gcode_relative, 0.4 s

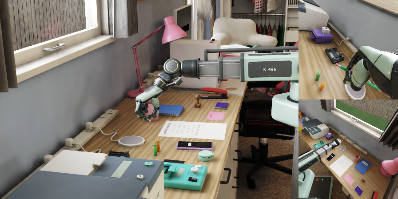R 578 -326 867, 15 12 -98, 97 -19 13, 0, tips 18 36 106, 19 53 108, 7 45 65, -10 40 60. Camera 1379 1133 1423, -47 -84 -27, -87 49 -2

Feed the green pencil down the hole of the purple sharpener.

G91 G1 X87.5 Y41.8 Z75.8 A22.1 B-12.2 C-8.7 S0.1
